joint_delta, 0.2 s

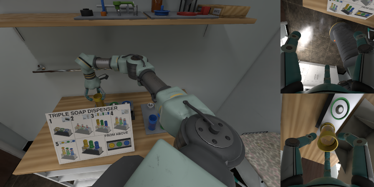R joints 89 32 -92 62 -123 105 39, 627 -275 213, 0 0 -100, -74 68 0, 66, tips 0 -41 147, 35 20 147, -35 21 147. L joints 123 33 -90 101 -105 127 -64, 430 142 483, 0 0 -100, 0 -100 0, 142, tips 0 82 147, 71 -41 147, -71 -41 147. Torso joints 470. Base. Head -50 41. Camera 82 -65 693, 48 -57 -66, -76 -65 0

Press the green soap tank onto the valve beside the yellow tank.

R539552493570504536500504t500497500i503502500m497501500 L500500501501500500502500 B500500500 E500500
